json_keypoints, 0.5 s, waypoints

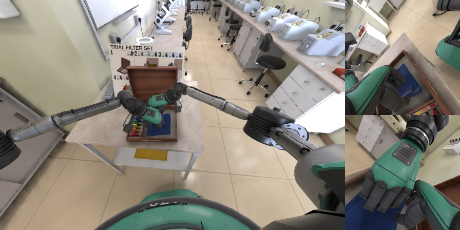R 531 37 54, 8 22 -97, 8 97 22, 47, tips 15 15 124, 21 76 125, 4 78 125, -13 77 122, -28 79 110. L 453 46 47, 20 17 -96, 8 98 19, 35, tips 15 -21 124, 21 -72 125, 4 -72 125, -13 -71 122, -28 -72 110. Base. Head -7 46. Camera 111 -10 546, 63 -9 -77, -13 -99 1
{"right": {"points": [521.0, 11.1, 170.6, 528.4, 4.9, 46.4, 533.5, 69.7, 61.3], "thumb": [15.1, 15.2, 124.2], "index": [21.0, 76.0, 125.3], "middle": [4.0, 77.8, 124.9], "ring": [-12.6, 77.2, 122.0], "little": [-27.9, 78.7, 109.7]}, "left": {"points": [428.3, 25.3, 163.1, 455.0, 73.0, 52.7, 450.4, 18.9, 42.1], "thumb": [14.7, -21.4, 123.9], "index": [20.7, -71.5, 125.2], "middle": [3.9, -71.9, 125.2], "ring": [-12.7, -71.4, 121.7], "little": [-27.8, -71.6, 109.7]}, "base": [0.0, 0.0, 0.000], "head": [-0.127, 0.809]}

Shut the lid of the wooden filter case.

{"right": {"points": [513.3, -1.0, 226.3, 513.3, -7.8, 101.8, 533.4, 55.0, 116.7], "thumb": [14.9, 15.7, 124.0], "index": [21.1, 78.2, 125.3], "middle": [4.2, 78.5, 125.4], "ring": [-12.5, 78.6, 121.3], "little": [-27.9, 80.3, 109.4]}, "left": {"points": [427.6, 48.7, 213.7, 447.1, 95.3, 101.5, 448.3, 41.1, 92.6], "thumb": [14.8, -22.0, 124.0], "index": [21.1, -72.0, 125.2], "middle": [3.9, -72.0, 124.9], "ring": [-12.6, -72.5, 121.2], "little": [-27.1, -74.1, 108.9]}, "base": [-0.1, -0.2, 0.000], "head": [-0.124, 0.807]}
